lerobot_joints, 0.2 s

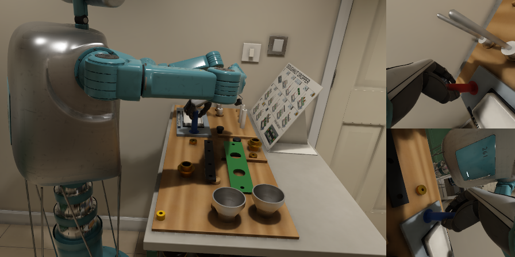R joints 92 18 -94 68 134 -83 -135, 471 -12 97, 8 47 -88, -98 17 0, 18, tips 16 29 124, 21 62 125, 4 63 125. L joints 72 -11 -16 42 -37 -115 54, 593 212 99, -39 22 -89, -50 -87 0, 19, tips 15 -29 124, 21 -63 125, 4 -63 125. Torso joints 300. Base. Camera -124 -943 532, 49 77 -41, 86 -51 7
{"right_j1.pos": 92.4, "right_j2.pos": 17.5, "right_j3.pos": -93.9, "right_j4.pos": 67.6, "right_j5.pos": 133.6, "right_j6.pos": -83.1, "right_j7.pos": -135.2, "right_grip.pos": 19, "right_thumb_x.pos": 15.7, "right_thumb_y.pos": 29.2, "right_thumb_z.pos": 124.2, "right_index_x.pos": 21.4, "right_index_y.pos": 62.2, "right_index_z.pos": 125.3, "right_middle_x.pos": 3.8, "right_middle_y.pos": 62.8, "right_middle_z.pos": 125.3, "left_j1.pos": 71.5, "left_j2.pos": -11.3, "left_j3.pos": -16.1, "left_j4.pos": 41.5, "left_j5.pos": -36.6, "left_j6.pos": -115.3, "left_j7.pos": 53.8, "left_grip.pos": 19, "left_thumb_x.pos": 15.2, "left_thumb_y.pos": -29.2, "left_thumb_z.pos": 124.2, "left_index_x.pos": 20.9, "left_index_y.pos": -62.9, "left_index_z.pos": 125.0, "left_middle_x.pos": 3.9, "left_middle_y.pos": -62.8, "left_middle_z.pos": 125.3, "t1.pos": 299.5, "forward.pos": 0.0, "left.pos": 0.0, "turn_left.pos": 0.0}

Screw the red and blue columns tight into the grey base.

{"right_j1.pos": 92.4, "right_j2.pos": 19.7, "right_j3.pos": -93.7, "right_j4.pos": 71.3, "right_j5.pos": 133.2, "right_j6.pos": -79.1, "right_j7.pos": -131.0, "right_grip.pos": 3, "right_thumb_x.pos": 15.6, "right_thumb_y.pos": 38.7, "right_thumb_z.pos": 121.3, "right_index_x.pos": 20.9, "right_index_y.pos": 54.5, "right_index_z.pos": 123.1, "right_middle_x.pos": 4.0, "right_middle_y.pos": 58.5, "right_middle_z.pos": 123.9, "left_j1.pos": 66.1, "left_j2.pos": -9.0, "left_j3.pos": -19.9, "left_j4.pos": 53.3, "left_j5.pos": -35.4, "left_j6.pos": -115.1, "left_j7.pos": 45.4, "left_grip.pos": 4, "left_thumb_x.pos": 16.1, "left_thumb_y.pos": -39.6, "left_thumb_z.pos": 121.5, "left_index_x.pos": 20.3, "left_index_y.pos": -56.9, "left_index_z.pos": 123.1, "left_middle_x.pos": 4.1, "left_middle_y.pos": -58.6, "left_middle_z.pos": 123.7, "t1.pos": 299.7, "forward.pos": 0.2, "left.pos": 0.2, "turn_left.pos": 0.0}
